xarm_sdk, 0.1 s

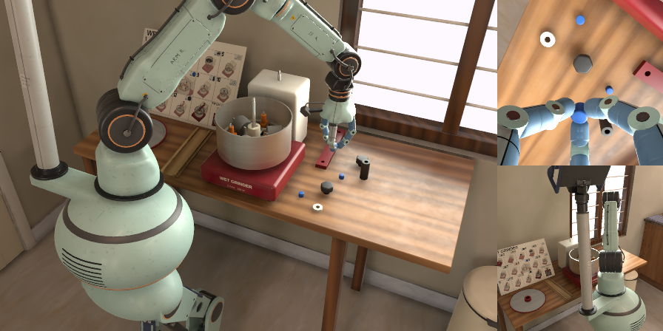R 356 -391 177, -1 -1 -100, 100 7 -1, 11, tips 0 -14 146, 11 6 145, -12 7 146. Base. Camera -765 -689 979, 71 36 -61, 44 -90 -2
arm.set_servo_cartesian([355.5, -391.0, 177.4, -179.4, 0.3, 93.8])
arm.set_gripper_position(68)
arm.move_thumb(0.0, -14.2, 145.7)
arm.move_index(11.2, 6.4, 145.2)
arm.move_middle(-12.2, 6.7, 145.6)
base.move(0.0, 0.0, 0.0)

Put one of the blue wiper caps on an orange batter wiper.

arm.set_servo_cartesian([348.5, -352.0, 212.3, -179.1, 0.0, 94.2])
arm.set_gripper_position(0)
arm.move_thumb(0.0, -9.3, 143.5)
arm.move_index(4.6, 2.7, 141.7)
arm.move_middle(-5.1, 2.1, 141.7)
base.move(-0.1, -0.2, 0.0)
